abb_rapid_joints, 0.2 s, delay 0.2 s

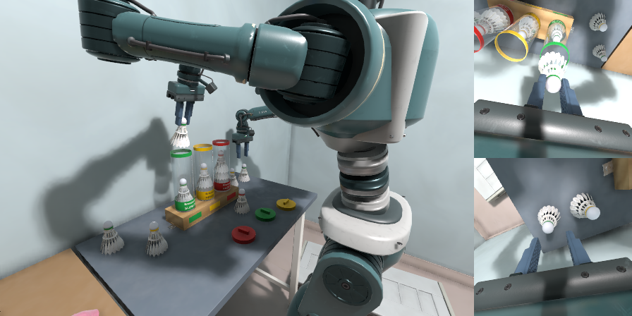R joints 71 38 -82 57 -101 78 -151, 580 -324 146, 1 0 -100, 17 99 0, 44. L joints 102 33 -92 102 -95 87 -110, 502 112 374, 30 2 -96, -1 100 1, 24. Torso joints 483. Base. Camera -77 565 461, 59 -76 -29, -79 -61 0
T_ROB_R: MoveAbsJ [70.9,37.5,-82.1,56.7,-100.7,78.2,-151.1], vmax, fine, tool0;
T_ROB_R: g_MoveTo 43.8;
T_ROB_L: MoveAbsJ [102.2,33.1,-91.8,101.9,-95.3,87.3,-110.5], vmax, fine, tool0;
T_ROB_L: g_MoveTo 23.9;
Set_torso [483.3];
Set_base [0.0,0.0,0.0];

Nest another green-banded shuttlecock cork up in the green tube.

T_ROB_R: MoveAbsJ [70.0,36.8,-82.0,52.5,-100.5,76.4,-154.6], vmax, fine, tool0;
T_ROB_L: MoveAbsJ [101.3,33.1,-92.3,102.2,-96.4,86.4,-110.1], vmax, fine, tool0;
T_ROB_L: g_MoveTo 21.2;
